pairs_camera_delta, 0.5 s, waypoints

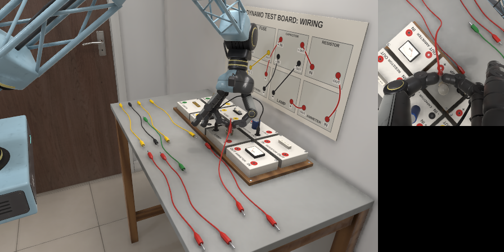R 131 1 909, -11 99 12, -94 -14 32, 3, tips 0 -16 159, 30 108 170, 0 11 161, -30 95 177. Camera 503, 0 -89 -46

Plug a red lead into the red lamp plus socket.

position x=-1 y=+15 z=-1 rotation rx=-0.4 ry=-0.3 rz=+0.8 grip=-3 thumb thumb_x=+0 thumb_y=+11 thumb_z=-7 index index_x=+0 index_y=+1 index_z=-1 middle middle_x=+0 middle_y=-18 middle_z=-11 ring ring_x=+0 ring_y=+0 ring_z=+0
